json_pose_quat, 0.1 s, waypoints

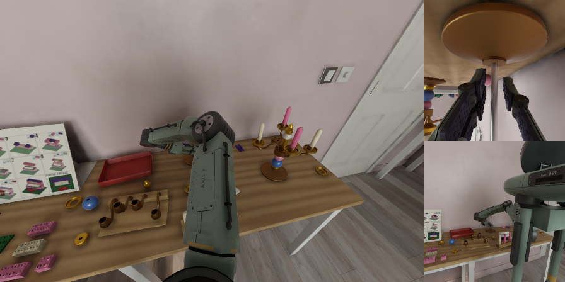R 845 -58 63, 21 -79 -57, 97 26 0, 24. Base. Camera 241 -19 562, 78 -18 -59, -22 -98 0
{"arm": {"position": [0.845, -0.058, 0.063], "rotation": [0.367, 0.539, 0.703, -0.283], "gripper": 0.024}, "base": [0.000, 0.000, 0.000]}

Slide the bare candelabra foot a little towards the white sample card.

{"arm": {"position": [0.844, -0.058, 0.063], "rotation": [0.365, 0.541, 0.703, -0.282], "gripper": 0.000}}
